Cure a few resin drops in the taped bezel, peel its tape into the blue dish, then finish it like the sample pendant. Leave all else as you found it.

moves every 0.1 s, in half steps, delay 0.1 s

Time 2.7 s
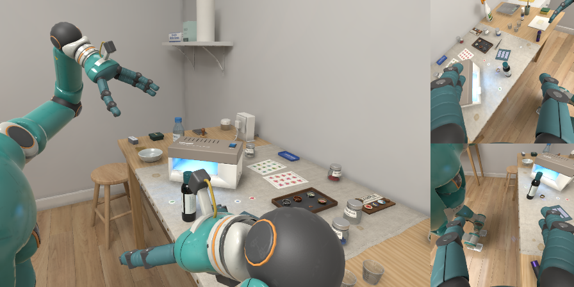C520 R486568334452550572581494558126t500425646i512574647m488574647e486589244 L448533425575563480458523412126t500575645i512426647m488426647e374550479

hold
R500496500 L500496500
R500484500e498478494 L498484501e496484499
R500470500e495460491 L497470499e493470498
R497458499e494448489 L497458499e492458496
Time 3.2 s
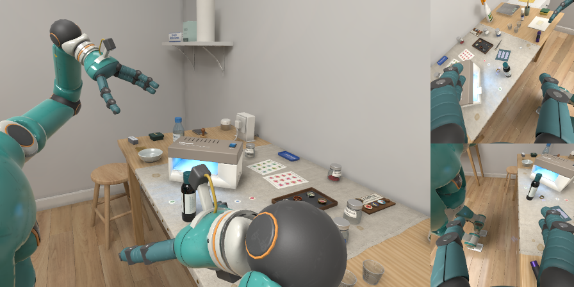C520 R486565334452550572581494558126t500425646i512574647m488574647e486587243 L448531425575563480458523412126t500575645i512426647m488426647e373549479

R497450499501500497500e497444492 L499450498501500497500e488448496
R500446500e499444496 L499444498e485444495
R500448500e497446499 L497448499e487446494
R500454500e495450498 L498454501e490452497
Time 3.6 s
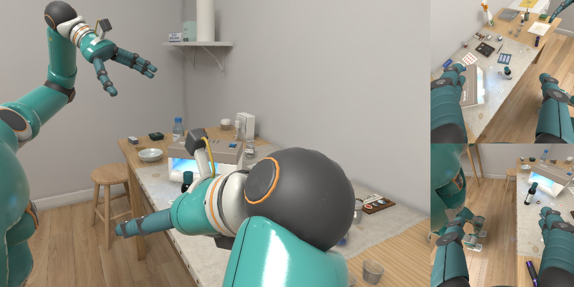C520 R486554334453550573581492558126t500425646i512574647m488574647e486575242 L448520425576562481458524412126t500575645i512426647m488426647e371538478

R500454500e495450498 L500454500e490452497
R500458500e493452498 L500458500e492456496
R500456500e493452498 L497456499e492454496
R500456500e491452499 L499458498e490456495
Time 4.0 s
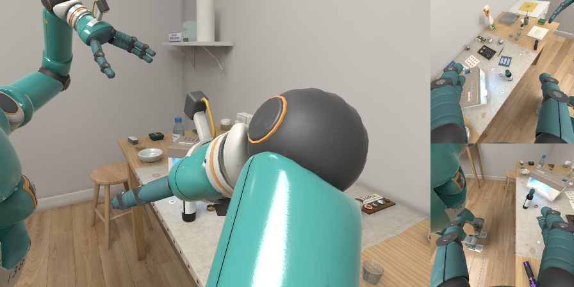C520 R486544334453550573581493558126t500425646i512574647m488574647e485564242 L447510425576562480458524412126t500575645i512426647m488426647e369527477

R499456498e491450499 L500454500e490452495
R499458498e489452498 L500458500e490456495
R500464500e487454500 L500462500e487458494
R501468502e485458501 L503468501e485462493
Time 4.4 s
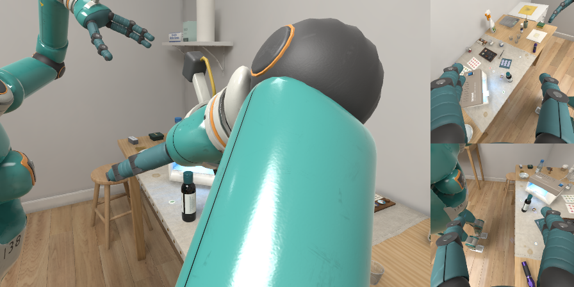C520 R486535334453550573581493558126t500425646i512574647m488574647e483554242 L447500425576562480458524412126t500575645i512426647m488426647e367517476

R501480502e481464500 L505480502e485470493
R503496501499500503500e485480501 L506496504499500503500e490484495
R503504501 L505504502
R503506501
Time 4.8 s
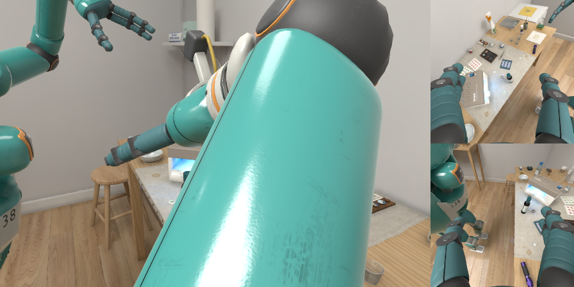C520 R486532334452550572581494558126t500425646i512574647m488574647e479546242 L448497425575563480458523412126t500575645i512426647m488426647e363510475

hold
hold
hold
B501500503
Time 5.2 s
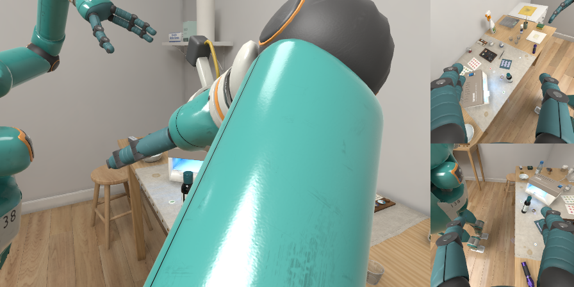C520 R486532334452550572581494558126t500425646i512574647m488574647e479547242 L448498425575563480458523412126t500575645i512426647m488426647e364511475

B502499512
B504499523
B506499535
B508498546
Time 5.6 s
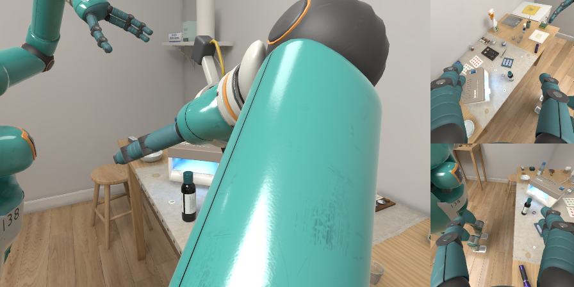C520 R487532339449550570579494562126t500425646i512574647m488574647e483547245 L445497429576563484462523410126t500575645i512426647m488426647e360511474

B510497555
B511497563
B513497569
B514498574
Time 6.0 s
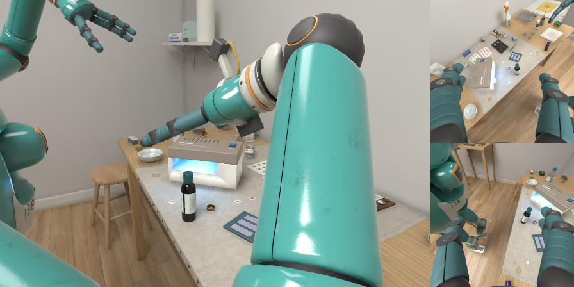C520 R489532361436550559565494576126t500425646i512574647m488574647e505547270 L431497441578563499480523405126t500575645i512426647m488426647e336511468

B514498578
B514497580
B514497579
B513497575
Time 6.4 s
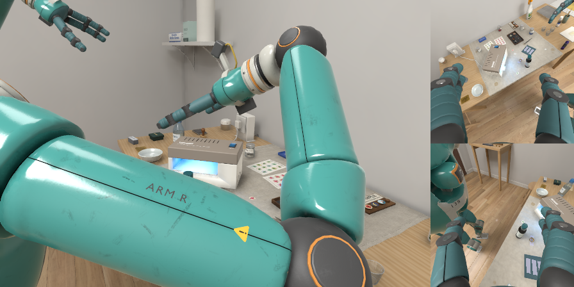C520 R487532385425550544548494588126t500425646i512574647m488574647e519547295 L413498450576563515500523403126t500575645i512426647m488426647e318511460

B512497571
B512497566
B511498559
B509498550
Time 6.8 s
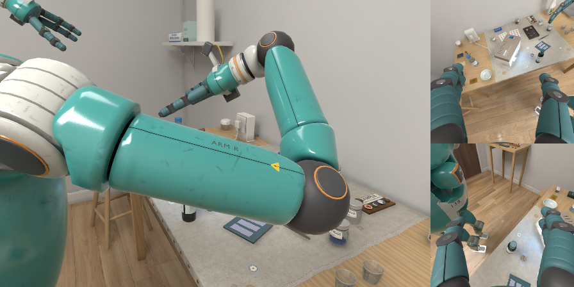C520 R479532407418550528529494596126t500425646i512574647m488574647e530547327 L394497456572563530520523405126t500575645i512426647m488426647e298511445

R500500500 B507498540
B505499528
B503500517
hold
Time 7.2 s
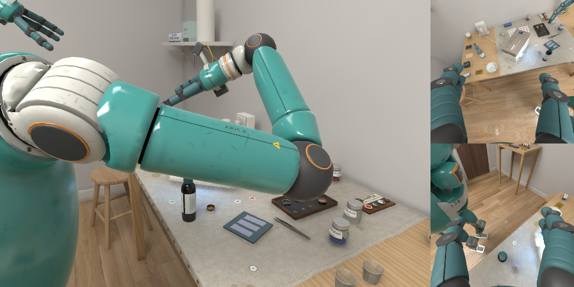C520 R474532418415550519518494598126t500425646i512574647m488574647e533547346 L383497457568563538531523408126t500575645i512426647m488426647e288511434

hold
hold
hold
hold
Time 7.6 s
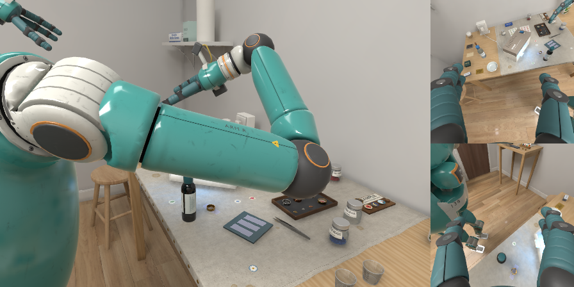C520 R473532418415550518518494598126t500425646i512574647m488574647e533547348 L383497457568563538531523408126t500575645i512426647m488426647e287511433

R502504499t500501500i500499500m500499500 L507506508497500499500
R506508498501502504500t500510500i500490500m500490500 L517512517494502496500
R512514498500504506500t500512500i500488500m500488500 L534520530487504494500
R518522498501504508500t500511500i500489500m500489500 L549528544482504491500
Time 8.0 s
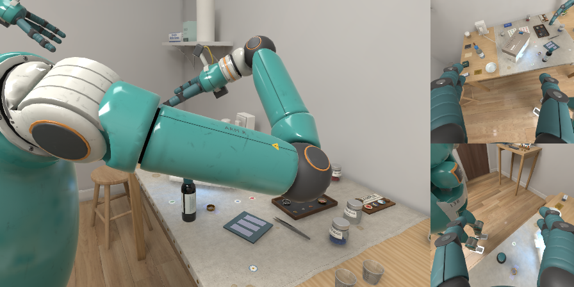C520 R474533418415548520519493598120t500431646i512568647m488568647e533548347 L385499460569563536531519407126t500575645i512426647m488426647e288512434

R525530498502506512500t500508499i500490499m500490499 L564538554479506488500
R530538494503510516500t500506500i500489500m500489500 L574548554476508487500
R537544489503512516500t500506500i500489500m500489500 L582554545478508491500
R542548487504514518500t500506500i500495500m500495500 L587556535479508495500
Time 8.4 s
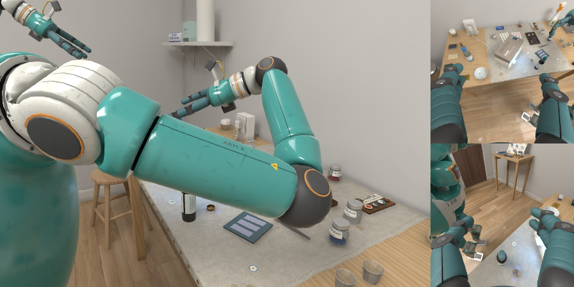C520 R480540417412540525525494597096t500441646i512554647m488554647e531554340 L399508470575562521527501404126t500575645i512426647m488426647e298519443

R546548481504516518500t500507500i500496500m500496500 L589556524482508498500
R545548478503516516500t500504500i500500499m500500499 L590558515485508501500
R544548474503516514500t500505501i500492500m500492500 L589558505486510503500
R543548472502518512500t500500499i500498500m500498500 L590560496487510505500
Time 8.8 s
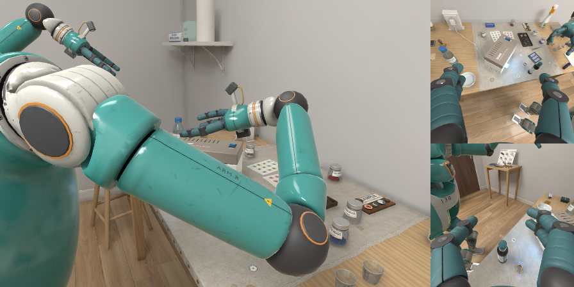C520 R489550413411528536537495593085t500448646i512549646m488549646e527564327 L419521475577564508520488403126t500575645i512426647m488426647e313526452

R540548469501518510500t500502500i500497500m500497500 L589560488489510506500
R537550468501516508500t500515499i500490500m500490500 L589560481492510507500
R536550468500516506500t500502500i500502500m500502500 L586558474494510508500
R532552470499516504500 L586558468495512510500
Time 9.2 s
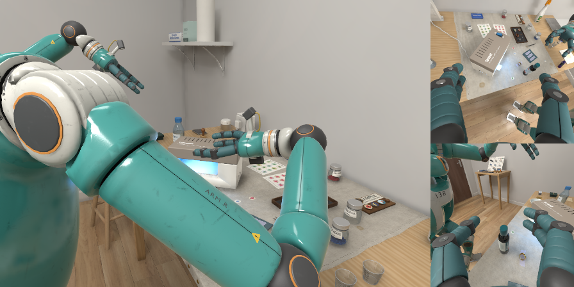C520 R498560407415521548548497587070t500456646i512542647m488542647e520570315 L438534471574568497513481403126t500575645i512426647m488426647e330532457

R526556472499514504500 L582556463495512510500
R519560476499512504500 L580556457497512510500
R512564485499510504500 L578556451500512511500
R502568495499508503500 L577556447502512512500
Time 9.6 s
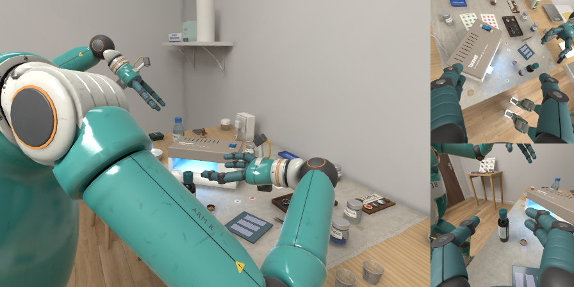C520 R503572402419518556557499582079t500451646i512548647m488548647e513575306 L456546463567573488505479402126t500575645i512426647m488426647e347535459

R494568502 L573556442502514512500
R489566506 L569556437504514511500
R488560508 L566554434505514513500
R488552508 L563552433507514513500
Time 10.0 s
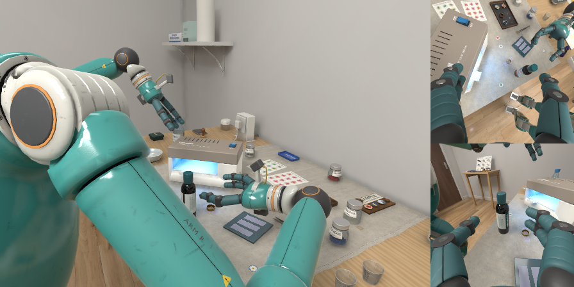C520 R502587402421517558559500580080t500451646i512548647m488548647e508580305 L471559450559579483497481402126t500575645i512426647m488426647e364537456

R490542508 L557548440507512513500
R491532505 L549540447506510511500
R493522505 L534528465503508508500
R497512503 L520518478501504504500
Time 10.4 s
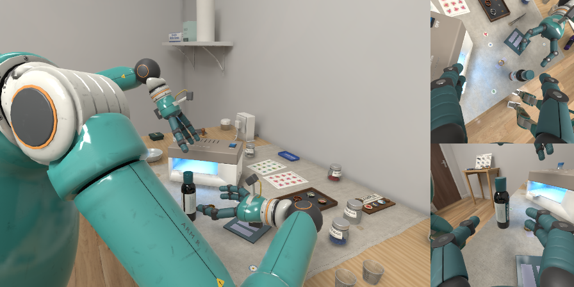C520 R500595404421517558559500581080t500451646i512548647m488548647e505583307 L483568437550585482490485402126t500575645i512426647m488426647e379536451

R499506503 L509508490
hold
hold
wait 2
R493504505t500505500i500495500m500495500
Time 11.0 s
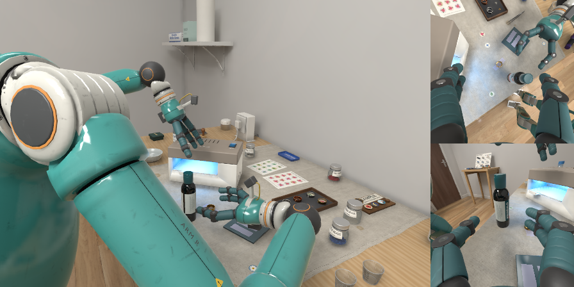C520 R500596404421518558559500581080t500451646i512548647m488548647e504583308 L484570435549585482489485402126t500575645i512426647m488426647e383537450

R484508510
R472516518i500495500m500495500
R462520526i500495500m500495500
R459522529t500502500i500495500m500495500
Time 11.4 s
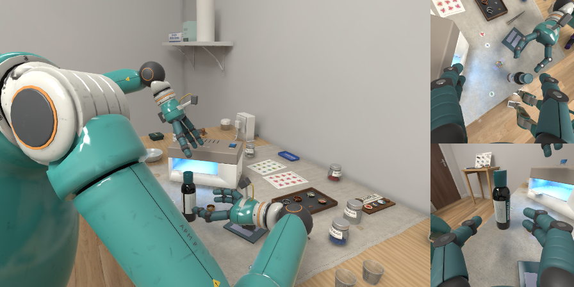C520 R496599407421518558559500581071t500456646i512543647m488543647e503585309 L484570435549585482489485402126t500575645i512426647m488426647e383537450

R459520529t500504500i500495500m500495500
R463516528t500504500i500495500m500495500
R466510525t500505500i500495500m500495500
R473508520t500505500i500495500m500495500
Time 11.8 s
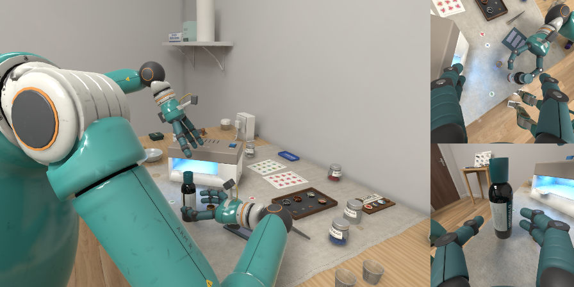C520 R487603413421517558559500581061t500459646i512538647m488538647e500588312 L484570435549585482489485402126t500575645i512426647m488426647e383537450

R482504515t500505500i500495500m500495500
R490502508t500505500i500495500m500495500
Rt500505500i500495500m500495500
Rt500505500i500495500m500495500
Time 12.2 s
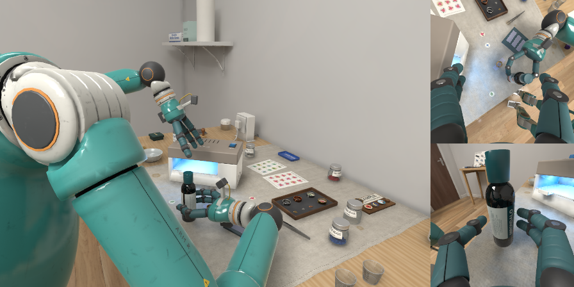C520 R484604416421518558559500581049t500466646i512531647m488531647e498590314 L484570435549585482489485402126t500575645i512426647m488426647e383537450

Rt500505500i500495500m500495500
Rt500505500i500495500m500495500
Rt500505500i500495500m500495500
Rt500505500i500495500m500495500
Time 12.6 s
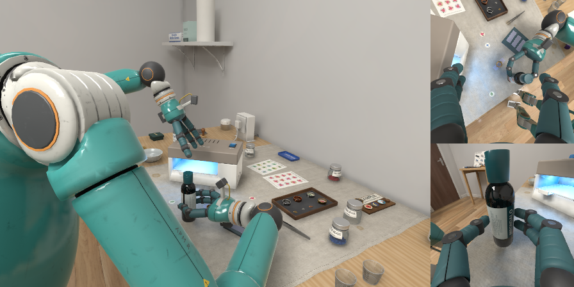C520 R484604416421518558559500581039t500471646i512527647m488527647e498590314 L484570435549585482489485402126t500575645i512426647m488426647e383537450

Rt500501500i500499500m500499500
Rt500504499i500497499m500497499
Rt500508497i500495498m500495498
hold
Rt500508498i500494499m500494499
Rm500494499
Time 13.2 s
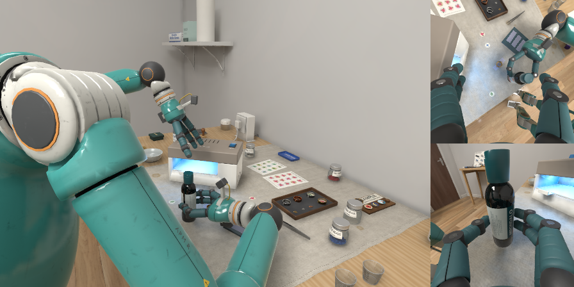C520 R484604416421518558559500581036t500473645i512525646m488526647e498590314 L484570435549585482489485402126t500575645i512426647m488426647e383537450

Rt500507499
L500502500
L497510497e499514496
L496520495
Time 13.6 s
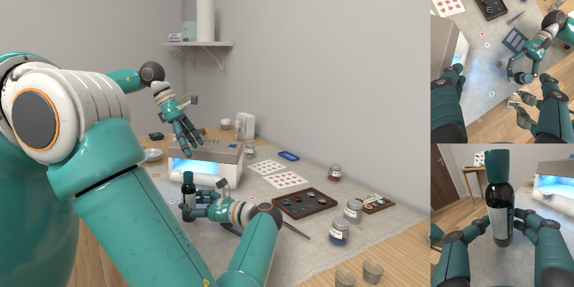C520 R484604416421518558559500581036t500473646i512525647m488525647e498590314 L484570435549585482489485402126t500575645i512426647m488426647e383537450

L493534492
L492544488500502500500
L493542492
L497532499
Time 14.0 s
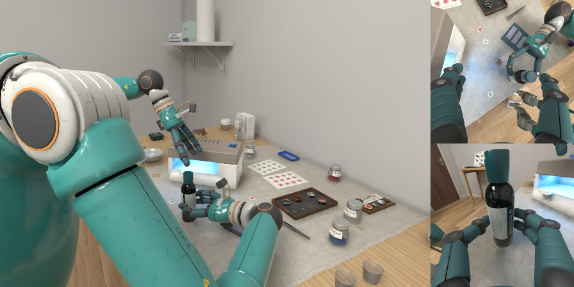C520 R484604416421518558559500581036t500472646i512525647m488525647e498590314 L483577434549585481489485402126t500575645i512426647m488426647e381542449

L501524502
L501520504
L499520504
L499524504
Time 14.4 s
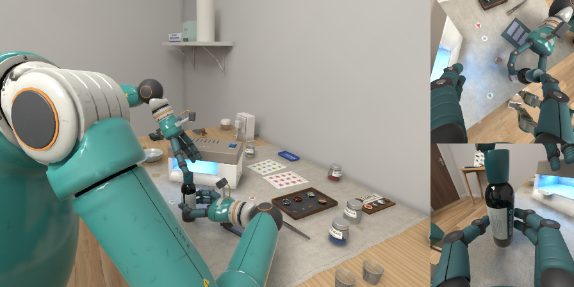C520 R484604416421518558559500581036t500472646i512525647m488525647e498590314 L483582434549585481488485402126t500577645i512426647m488426647e381544448

L499528504t500495502
L499532504
L498532505t500489505
L499528504t500487506
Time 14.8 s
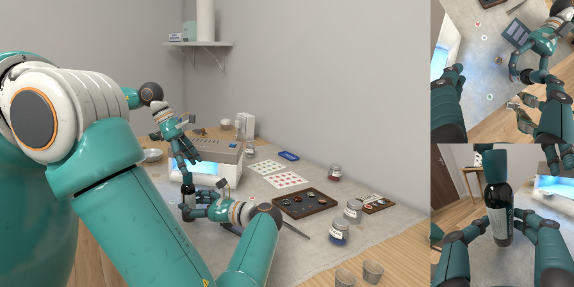C520 R484604416421518558559500580036t500472646i512525647m488525647e498590314 L483584434549584478488482402126t500583641i512426647m488426647e380546448

Lt500485507
L499522503t500482508
L500514500t500480509
L499502498t500478509
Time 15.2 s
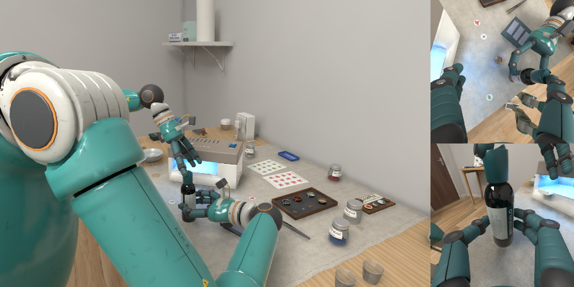C520 R484604416421518558559500580036t500472646i512525647m488525647e498590314 L483585435550584477488480403126t500584641i512426647m488426647e380547448

L498488494t500478508
L501474496t500480507
L501458497
L502448499t500491503
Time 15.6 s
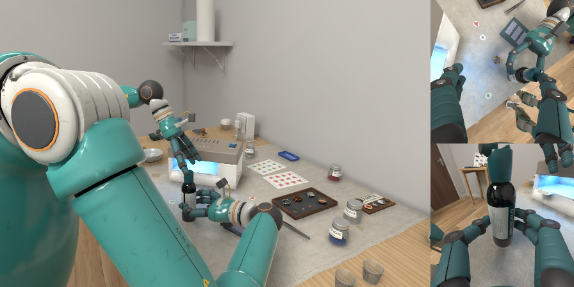C520 R484604416421518558559500580036t500473646i512526647m488526647e498590314 L483581433549585479488482402125t500569648i512426647m488426647e381544448

L499454498t500505499
L499468498t500512496
Lt500513495
L500496500
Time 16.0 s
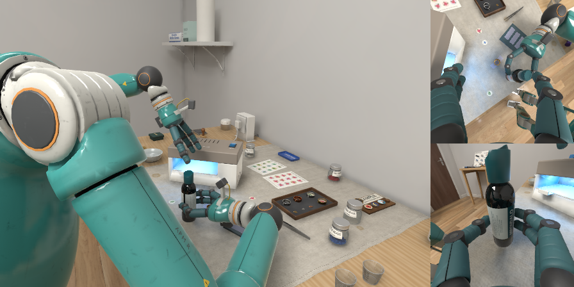C520 R484604416421518558559500581036t500473646i512525647m488526647e498590314 L483572433549585481488485402123t500566649i512426647m488426647e381539450

Lt500505498
hold
hold
L491498503
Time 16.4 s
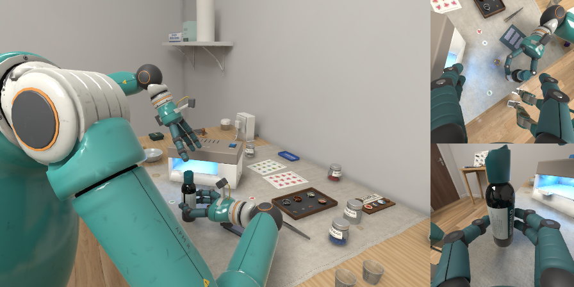C520 R484604416421518558559500581036t500473646i512525647m488526647e498590314 L483572433549585481488485402126t500575645i512426647m488426647e381538450

L475496509
L453496517499500496500
R500498500 L438500524499502492500
R500490500 L446516521502506480500
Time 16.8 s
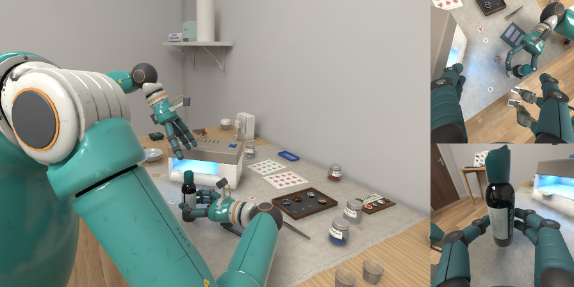C520 R484604416421518558559500581036t500473646i512525647m488526647e498590314 L478571435550585481488485402126t500576645i512426647m488426647e376539452

R500478500502500499500 L467534514502510470500e423568498
R500462500505500496500 L482544510500512464500
R501452504510498492500 L488544508500512464500
R505462507521496486500 L490544508500512464500
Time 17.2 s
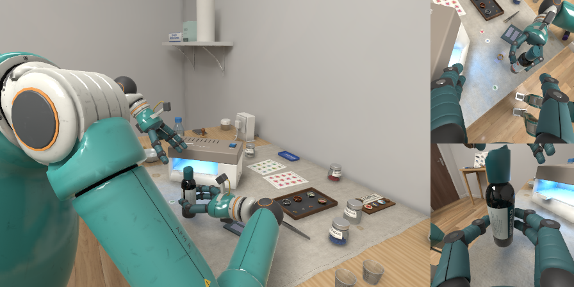C520 R484599416421518559559498581036t500473646i512525647m488526647e499589313 L470576439564574478480489403126t500576645i512426647m488426647e360551452

R505478509531494479500 L490546508500510464500
R506486511539492472500 L492542507501510468500
R507486514546490467500 L493534505501508472500
R510486516551488463500 L495524504501506478500
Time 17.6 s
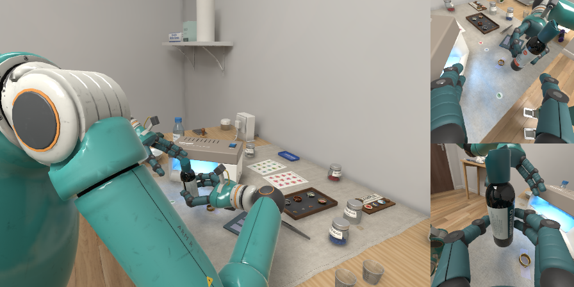C520 R485593418421518559554473580036t500473646i512525647m488526647e500589315 L468585440579556473470496405126t500576645i512426647m488426647e349565446

R508486516556488459500 L497516503500504487500
R508484516557488459500
R510482518557488459500
R510482518557486457500
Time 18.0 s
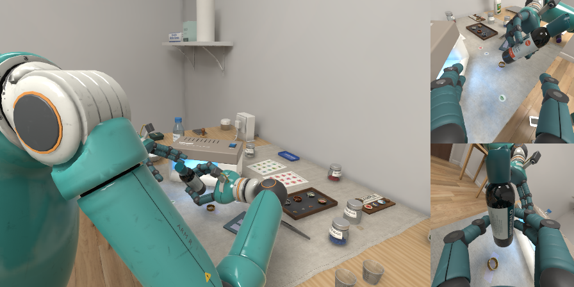C520 R487589421421517559533431564036t500473646i512525647m488526647e499590320 L467589441583547470467500406126t500576645i512426647m488426647e346570442

R509484518557488457500
R508484516557488459500
R508484516557488459500
R510490518555488457500
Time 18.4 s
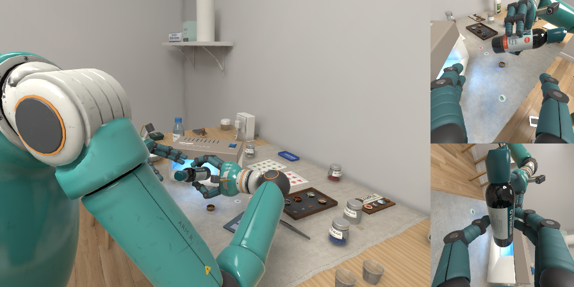C520 R489586425421517559502405530036t500473646i512525647m488526647e499591326 L467589441583547470467500406126t500576645i512426647m488426647e346570443

R511494519557488457500
R511498519557488457500
R511500519557488457500
R511502519557486459500
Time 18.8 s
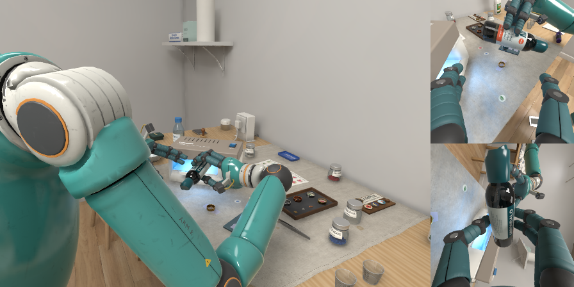C520 R491584429421517559470405488036t500473646i512525647m488526647e499591332 L467589441583547470467500406126t500576645i512426647m488426647e346570443

R509502520557486459500
R509502520557488457500
R511500519555490457500
R511500519554488460500
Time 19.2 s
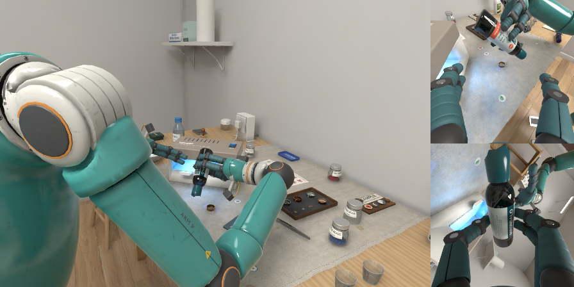C520 R493585433421517558447433448036t500473646i512525647m488526647e499591338 L467589441583547470467500406126t500576645i512426647m488426647e346570443

R510502518551488463500
R507504513544490468500
R503506508537492472500
R501508502531494479500
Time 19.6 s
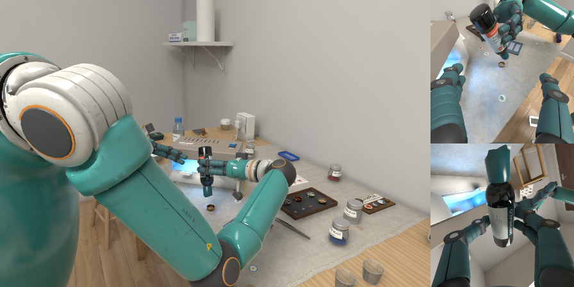C520 R495585437421517558439472426036t500473646i512525647m488526647e499590342 L467589441583547470467500406126t500576645i512426647m488426647e346570443

R500508500524496483500
R502506499515498488500
R500502500508498493500
R500502500
